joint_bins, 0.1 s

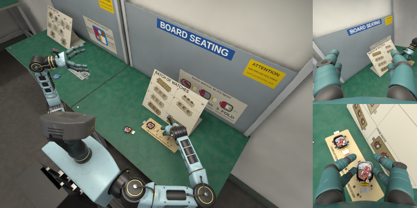R joints 72 60 -81 114 -101 50 -95, 507 -123 910, 36 49 -79, 85 -52 6, 36, tips 19 -26 131, 19 26 131, -19 27 131, -19 -27 131. L joints 24 51 50 118 -78 87 -115, 397 375 1296, 81 -58 -7, -58 -77 -28, 112, tips 19 66 131, 19 -66 131, -19 -66 131, -19 66 131. Torso joints 661. Base. Camera 30 -376 1891, 48 35 -81, 60 -80 0

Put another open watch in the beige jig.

128 128 128 128 128 128 128 83 128 128 128 128 128 128 128 128 128 128 129 128 128 128 128 128 128 128 128 255 128 128 128 128 128 128 128 128 128 128 128 128 128 125 114 125
